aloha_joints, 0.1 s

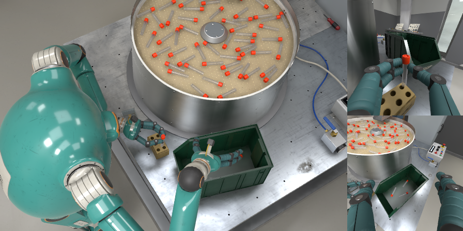R joints 36 69 12 134 -99 74 -84, 459 -227 1105, 65 50 -57, 68 -71 15, 126, tips 0 -75 146, 12 74 147, -12 74 147. L joints 32 45 -78 124 115 48 7, 356 2 828, 78 -61 -9, -61 -79 4, 8, tips 0 13 145, 12 -14 146, -12 -11 146. Torso joints 455. Base. Camera 13 -798 2522, 22 45 -87, 93 -37 4
[0.556, 0.789, -1.356, 2.171, 2.010, 0.845, 0.118, 0.06, 0.000, 0.013, 0.145, 0.012, -0.014, 0.146, -0.012, -0.011, 0.146, 0.623, 1.209, 0.214, 2.332, -1.733, 1.288, -1.459, 1.00, 0.000, -0.075, 0.146, 0.012, 0.074, 0.147, -0.012, 0.074, 0.147, 0.455, 0.000, 0.000, 0.000]

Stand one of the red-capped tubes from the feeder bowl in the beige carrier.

[0.553, 0.779, -1.351, 2.127, 1.959, 0.826, 0.164, 0.00, 0.000, 0.003, 0.141, 0.012, -0.006, 0.144, -0.012, -0.004, 0.143, 0.624, 1.209, 0.214, 2.333, -1.733, 1.289, -1.459, 1.00, 0.000, -0.075, 0.146, 0.012, 0.074, 0.147, -0.012, 0.074, 0.147, 0.455, 0.000, 0.000, 0.000]
